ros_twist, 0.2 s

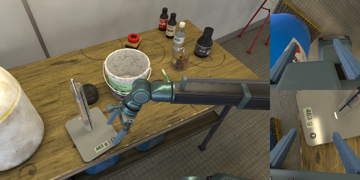R 913 35 82, 41 25 -88, 52 -85 0, 80. L 636 248 53, 0 0 -100, 0 -100 0, 80. Camera 747 384 786, 14 -63 -76, -97 -22 1

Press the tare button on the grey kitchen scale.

right_twist: {linear: {x: -0.001, y: 0.007, z: -0.003}, angular: {x: 0.00, y: 0.00, z: 0.00}}
right_gripper: {position: 0.080}
left_twist: {linear: {x: 0.000, y: 0.000, z: 0.000}, angular: {x: 0.00, y: 0.00, z: 0.00}}
left_gripper: {position: 0.080}
